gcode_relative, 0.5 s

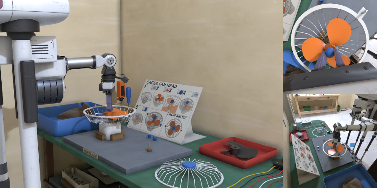R 682 290 181, 1 -1 -100, -66 -75 0, 27. Base. Camera -232 -1105 530, 61 77 -17, 78 -62 0

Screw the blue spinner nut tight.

G91 G1 X0.0 Y0.2 Z-0.3 A0.8 B0.4 C-58.2 S0.3
